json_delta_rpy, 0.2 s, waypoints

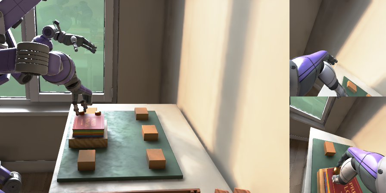R 429 -123 108, 0 0 -100, 75 66 0, 16, tips 15 25 124, 15 69 126, 6 43 74, -10 40 66. L 504 267 309, 39 -80 -45, -90 -44 0, 96, tips 15 12 123, 21 -106 124, 4 -106 125, -13 -107 122. Base. Camera 262 -1482 625, 30 90 -31, 95 -30 5

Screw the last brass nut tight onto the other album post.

{"right": {"position": {"x": 1.0, "y": -0.6, "z": -0.2}, "rotation": {"roll": 0.1, "pitch": 0.3, "yaw": -0.6}, "grip": 0.12, "thumb": {"thumb_x": 0.0, "thumb_y": 4.0, "thumb_z": 0.0}, "index": {"index_x": 0.0, "index_y": -5.0, "index_z": 0.0}, "middle": {"middle_x": -0.2, "middle_y": 0.3, "middle_z": -0.4}, "ring": {"ring_x": 0.0, "ring_y": 0.0, "ring_z": 0.1}}, "left": {"position": {"x": 0.0, "y": -0.1, "z": 0.2}}, "base": {"forward": 0.1, "left": 0.4, "turn_left": 0.0}}
